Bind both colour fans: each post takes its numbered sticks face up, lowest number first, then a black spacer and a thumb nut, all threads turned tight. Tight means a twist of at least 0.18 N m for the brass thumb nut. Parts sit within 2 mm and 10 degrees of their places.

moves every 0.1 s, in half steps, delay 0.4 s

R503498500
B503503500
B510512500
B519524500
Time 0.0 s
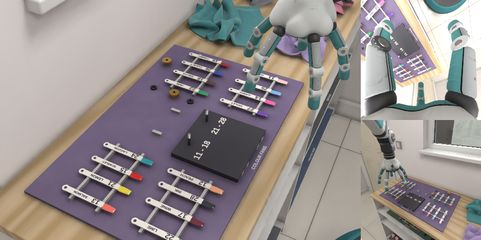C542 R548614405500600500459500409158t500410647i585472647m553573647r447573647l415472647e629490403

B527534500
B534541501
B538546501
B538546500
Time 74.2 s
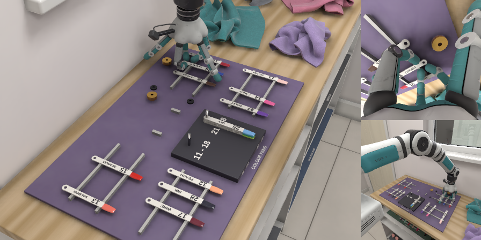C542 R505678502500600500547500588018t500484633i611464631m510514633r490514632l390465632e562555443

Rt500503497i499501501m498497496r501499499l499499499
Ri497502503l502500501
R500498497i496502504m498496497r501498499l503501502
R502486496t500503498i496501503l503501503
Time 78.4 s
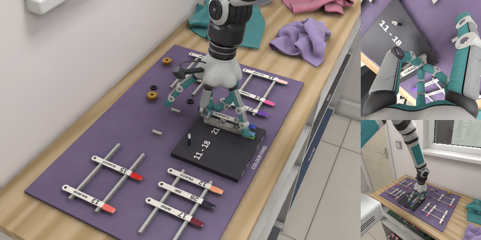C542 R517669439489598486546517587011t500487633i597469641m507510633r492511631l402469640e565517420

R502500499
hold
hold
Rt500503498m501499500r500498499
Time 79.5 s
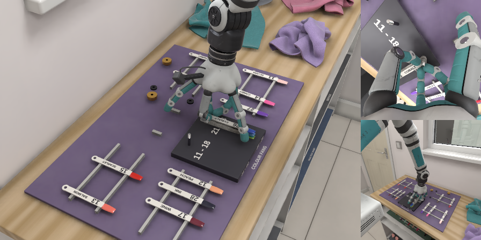C542 R517672439489598486546517587011t500486633i597469641m507511633r492512632l402469640e563520422

Ri510497494r498503501l490496493
Ri510497493l490497493
Ri506498495l493497494
Rl495498496
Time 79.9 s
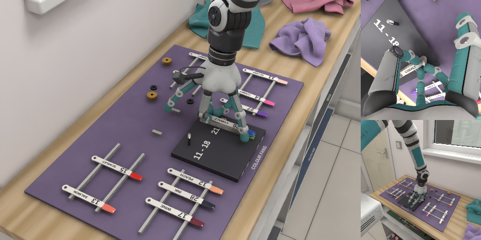C542 R517672439489598486546517587015t500484633i597469640m509512633r491513631l402469640e563520422

Ri504499496
Rl498499498
Ri502499498
R503496500i504498496l499500499
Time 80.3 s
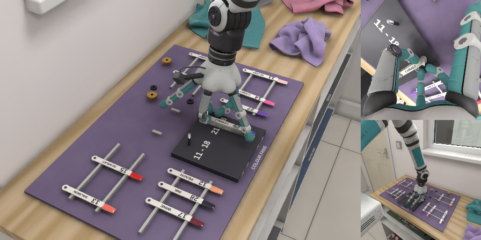C542 R517672439489598486546517587022t500481633i609465633m511515633r489516632l390464632e563520422

R503482500i504498496
R504466502502500499500i501499498
R508458514505498496500
R517460527508496494500
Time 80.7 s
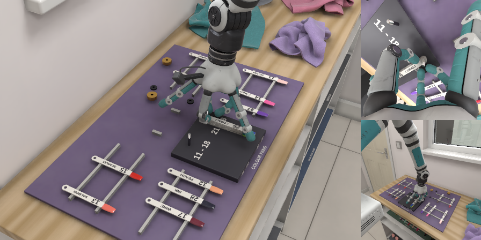C542 R517672439489598486546517587022t500481633i610465632m511515633r489516632l387463629e563520422

R531474552508494494500
R541490570509494493500i501500500
R543508576509494493500
R537522565509494493500
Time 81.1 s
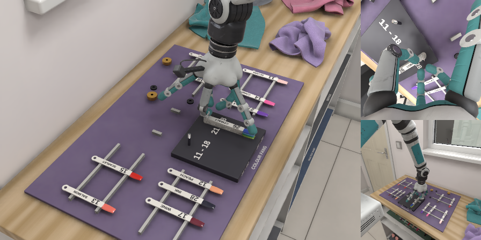C542 R518667440490599488546515587022t500481633i612463629m511515633r489516632l387463629e566516420

R527534543509494493500
R513538520509496493500
R505532506506498495500
R503522500504498499500
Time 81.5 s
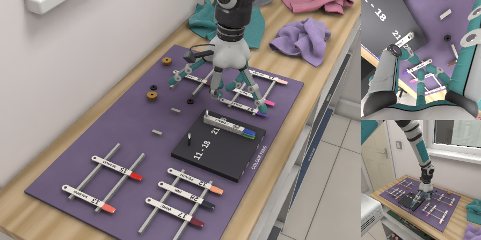C542 R525664454495600494543508590022t500481633i614463628m511515633r489516632l387463629e570515424

R502510499
hold
hold
hold
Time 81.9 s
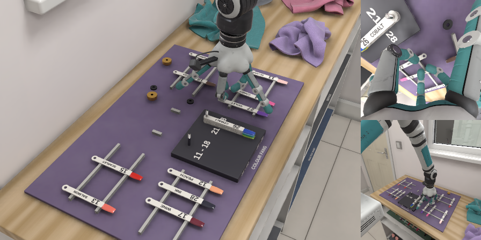C542 R529672460500600499540501591022t500481633i613463629m511515633r489516632l387463629e567521428

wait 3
R500512500
R500526500
R502526499
R503516500500500500500
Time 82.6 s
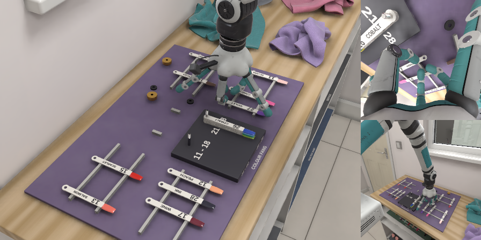C542 R529673460500600500540500592022t500481633i613463629m511515633r489516632l387463629e567521428

R503508500
hold
Rr499501502
Rr499501503
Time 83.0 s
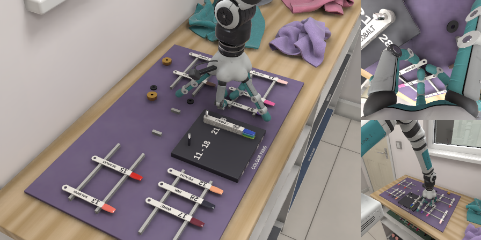C542 R528678460500600500540500592022t500481633i613463629m511515633r489516632l387463629e565525429

Rt500502500m499499500
Rt500505500m497496500r501498502
Rt500505500r502498502
Rt500505500m497496500r502498502
Rt500506500m497496500r502498502
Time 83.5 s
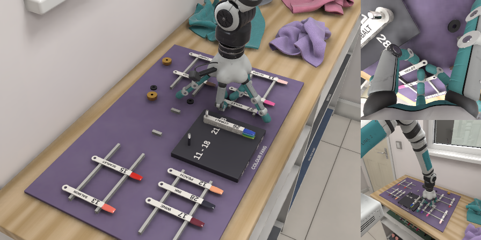C542 R529678460500600500540500592021t500481633i613463629m511515633r489515631l387463629e565525430

Rt500500499m497496500r499501502
Rt500502498m499498498r499500500l501500501
Rt500503496i497501503m499497496r500499499l505502504
R502500499i494502505r500499500l506502505
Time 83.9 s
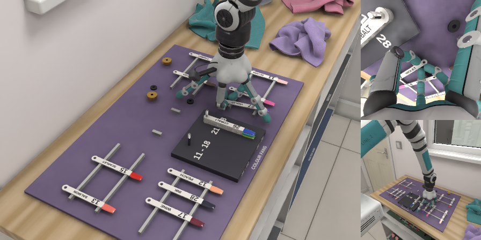C542 R529678460500600500540500592012t500487634i613463629m508512634r492512631l387463629e565525430

R502496499i494502506l506502505
R502486499t500503499i495502504r501498500l506502505
R500462497497502502500i494502505m499498499l506502505
R499442493494504502500l506502504
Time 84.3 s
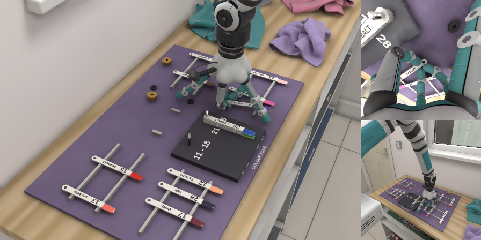C542 R529678460500600500540500592012t500487632i612463630m507511633r491513631l390464632e565525430

R488436476493506503500
R477442455493506503500i499500501r501497498l503501502
R466464435493506503500i501500499l503501502
R461484426493506503500
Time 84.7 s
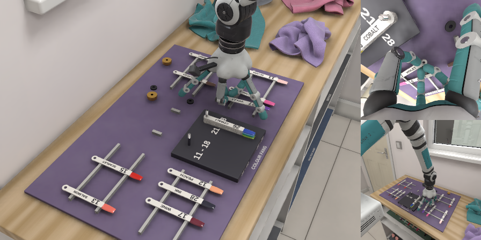C542 R528673460499600499541501591011t500487633i605466636m507511632r491513632l397467637e566523429

R468498434493506503500
R474502452493506503500
R485506471
R493508485497502502500
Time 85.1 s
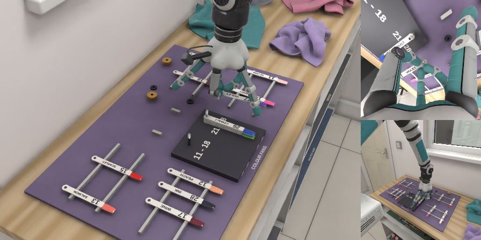C542 R521664447497600493545508589011t500487633i602467639m507511632r492512632l402468640e567514420

R499506496
hold
hold
hold
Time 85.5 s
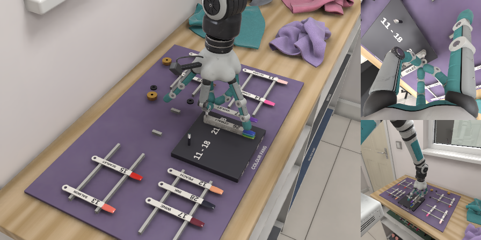C542 R517665440495599490547511587010t500487633i600468640m507511632r492512631l402468641e565515418

R503502500493498503500
R501506502487498506500
R501506502488500504500
R503504500m500498499r501497497
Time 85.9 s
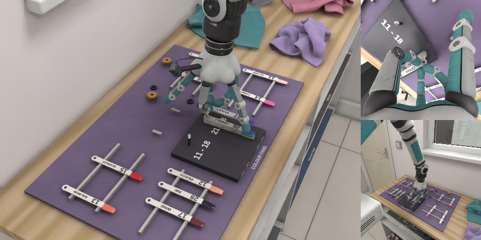C542 R517665439494599490548512587011t500487633i600468640m507511632r492512631l402468641e565515418

R503504500
R503506500
R502508499
R502506499m501499500r501497499
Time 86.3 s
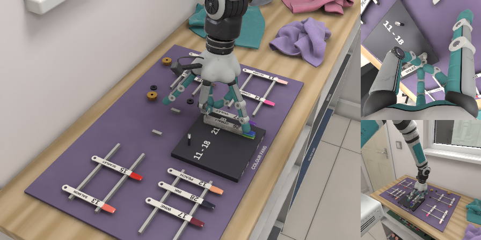C542 R517667439492598483547519586011t500487633i600468640m507511632r492512631l402468641e565517421

hold
R501500502
hold
hold
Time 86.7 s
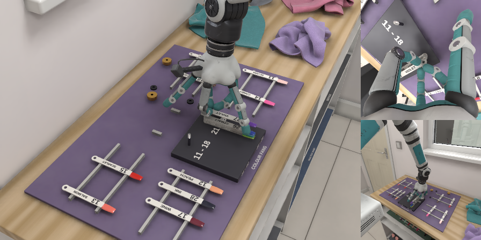C542 R517668439492598483547519586010t500487633i600468640m507510632r492512630l402468641e564518421

R502498499
hold
hold
R503502500
R503504500
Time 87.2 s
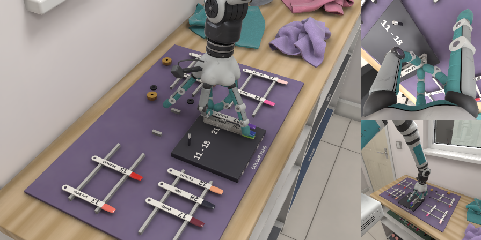C542 R517669439492598483547519586010t500487634i600468640m507510632r492511631l402468641e564519421

hold
hold
hold
R502504499
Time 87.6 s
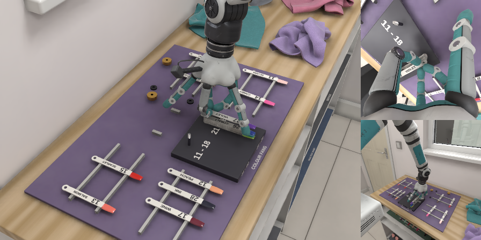C542 R517669439492598483547519586010t500487634i600468640m507510632r492512631l402468641e564519421

R502510499
R503512500
R503508500
hold
hold
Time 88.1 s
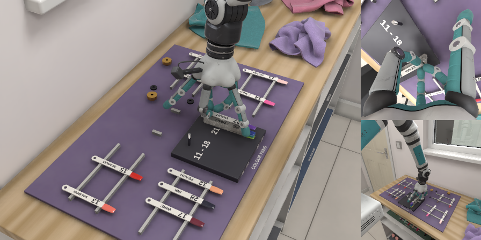C542 R517670439492598483547519586010t500487634i600468640m507510632r492512631l402468641e564519422

hold
Rt500502498i502499498m501500500r500499499
Rt500501500i501500500m500499500r500499500
Rt500499500m500501500r500501500
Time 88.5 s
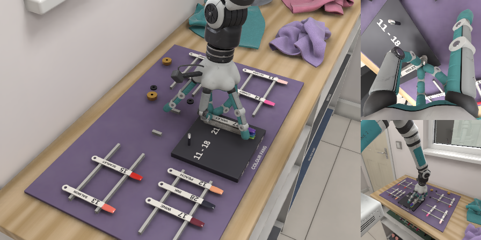C542 R517672439492598483547519586010t500487634i600468640m507510632r492512631l402468641e563521422

Rm501501500r499501500
Rt500498500m501502500
Rt500496500i504499497m502503500r498503501l496499497
Rt500494499i508497494m503504500r496505501l491497493
Ri509497492r497504501l489496492
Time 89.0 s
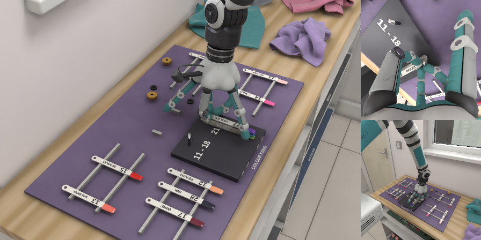C542 R517672439492598483547519586011t500487634i599468640m507511632r492512631l402468641e563521422

Rt500498499i508497493r498502501l490496492
Ri506498495r500500501l494498495
Rm501501500l496499496
Ri502499498r500499500l497499498
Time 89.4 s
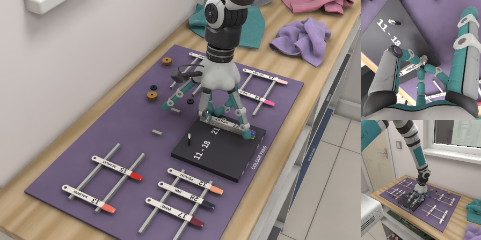C542 R517672439492598483547519586020t500482633i605466636m510514632r490515632l397467637e563521422

hold
hold
R500480500504500499500i501500499
R499462496506500498500
R490458478506500498500
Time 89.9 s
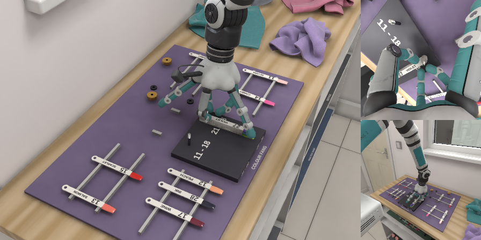C542 R517672439492598483547519586023t500481632i612464630m511516632r489516633l388464630e563521422

R478468456507498497500
R465480431507498497500
R456490413506500495500
R449496405505500496500
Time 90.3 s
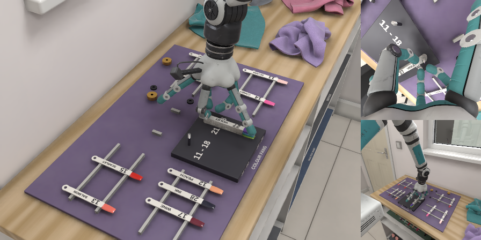C542 R517668439493599485547517587023t500481632i613464629m511516632r488516633l387463629e564518420

R448498403506500498500
R449498405506500498500
R452500405506498498500
R453508409506498498500
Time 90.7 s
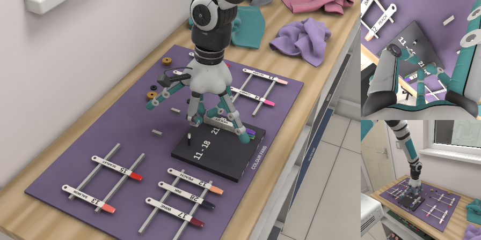C542 R510664426496599490547511588023t500481632i613464629m511516632r488516633l387463629e561514410

R457518417506500498500
R469532443506500498500
R487540467504500499500
R497534487502500499500
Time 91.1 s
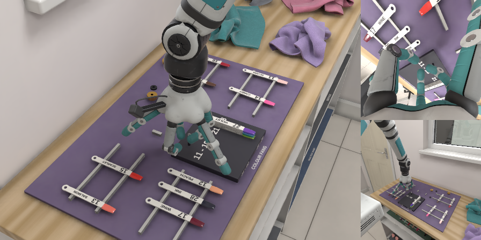C542 R499664405498600495546505588023t500481632i613464629m511516632r488516633l387463629e555516396

R500522497
R501510502
hold
R501498502
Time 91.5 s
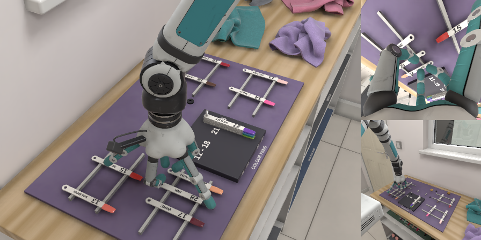C542 R492670392500600500546500589023t500481632i613464629m511516632r488516633l387463629e549523388

hold
hold
hold
hold
R503512500
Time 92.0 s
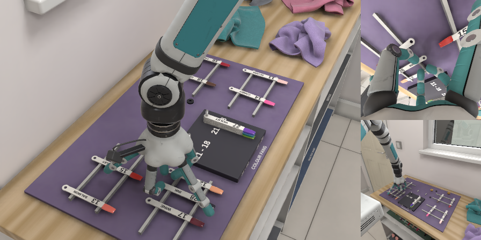C542 R492674392501600500546500589023t500481632i613464629m511516632r488516633l387463629e547525387

R503526500
R501526502
R501516502
R503506500
hold
Rr500501502
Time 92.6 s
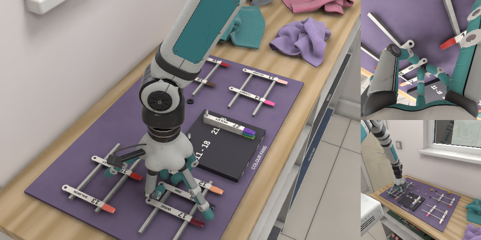C542 R492677392501600500546500589023t500481632i613464629m511516632r488516633l387463629e546527387

hold
Rt500502500m499499500
Rt500505500m497496500r502498502
hold
Rt500505500m497496500r502498502
Rt500505500m497496500r502498502
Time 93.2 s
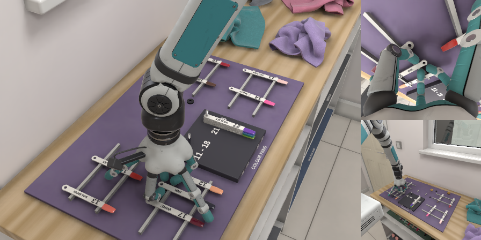C542 R492678392501600500546500589022t500481632i613464629m511516632r489515631l387463629e545529387

Rt500503500m497496500r502498502
Rt500501499m500499499r499501501
Rt500502497i497501503m499498497r500499499l501501501
R503502500t500503497i494502505m499498497l504502504
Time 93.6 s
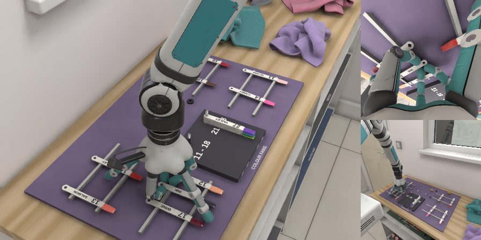C542 R492678392501600500546500589013t500486633i613464629m509512633r491513631l387463629e545529387

R503496500m499497498l506502505
R503486500t500503499i494502505l506502505
R504466502498500501500i494502505r501498500l505501504
R506444508497500502500i494502505l506502504
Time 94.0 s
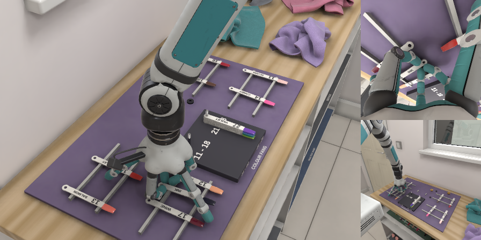C542 R492678392501600500546500589012t500487632i612464630m508512633r491513631l388464630e545529387

R516436526497500502500i494502504
R526442546497500502500
R537462565494500502500l504501503
R546480581494502502500i498501501m500498499
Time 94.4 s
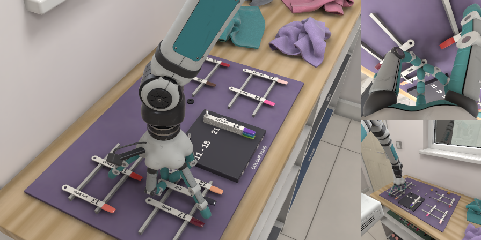C542 R492674392500600499546501589011t500487633i604466636m507511632r491512632l394466635e547526387

R551492590
R550496591497500502500
R551500590496500501500
R551498590497500502500
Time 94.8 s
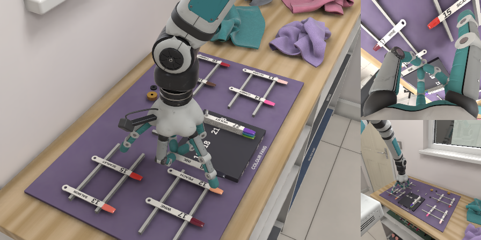C542 R498664402498600496546505588011t500487633i599468640m507511632r491512632l400467639e554517393

R549498587497500502500
R544500577497502502500
R536502561496502501500
R528504544m500499500r501498498l500500499
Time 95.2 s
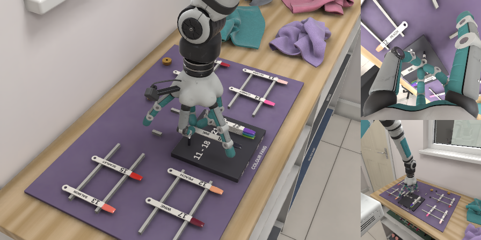C542 R508663422497600493547508588011t500487633i598469640m507511632r491512632l402468641e559514405

R516506526498500501500
R507508512
R504506505
hold
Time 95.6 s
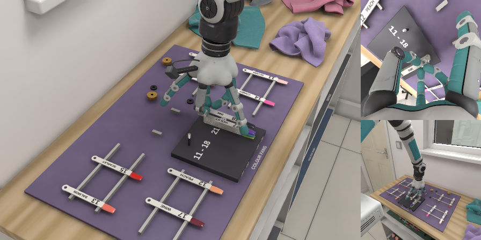C542 R516664437495599490548512587011t500487633i598469640m507511632r491512632l402468641e564514415

hold
hold
R501504502494500502500
R501510502488500504500
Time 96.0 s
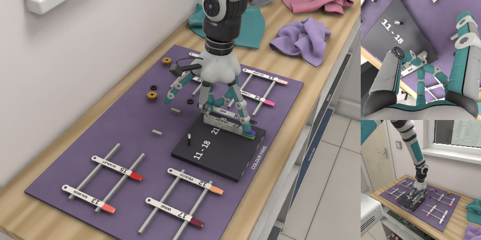C542 R517665439494599489547512587011t500487633i598469640m507511633r492512631l402468640e565515418

R501510502
R501508502
R503506500
R503506500
hold
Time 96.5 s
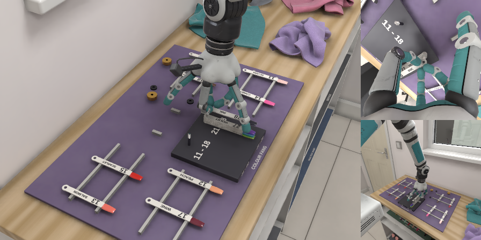C542 R517667439493599485547516587011t500487633i598469640m507511633r492512631l402468640e565517420

Rr500497499l501500501
hold
R502500499
hold
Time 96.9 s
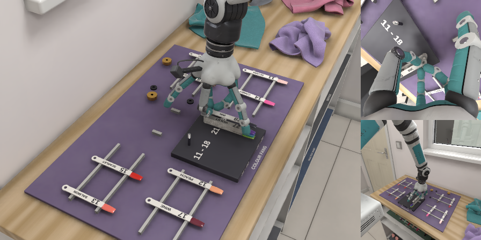C542 R517668439493598484547517586011t500487633i598469640m507511633r492512631l402468640e564518421

hold
R501504502
R501510502
R503510500
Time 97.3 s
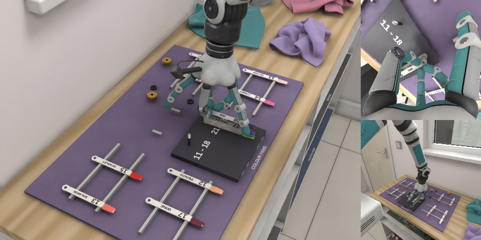C542 R517669439493598484547517586011t500487633i598469640m507511633r492512632l403468641e564518421

R503508500
hold
R502500499
Rt500503497m501499500r500497498
